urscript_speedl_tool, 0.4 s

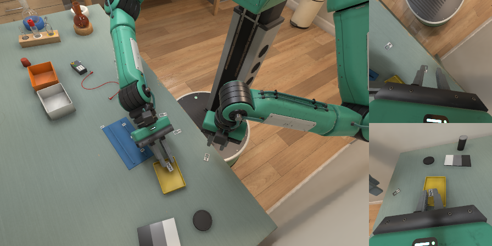R 2 593 267, 48 57 -67, -81 0 -58, 15. L 151 574 321, 0 100 1, 95 0 -32, 30. Camera 631, 8 82 56, 100 -9 0

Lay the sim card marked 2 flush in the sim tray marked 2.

speedl(in_tool([-0.001, 0.001, 0.005, 0.00, 0.00, 0.00]), a=5) # right
rq_move(233) # right
speedl(in_tool([-0.003, 0.004, 0.001, 0.00, 0.00, 0.00]), a=5) # left
rq_move(186) # left
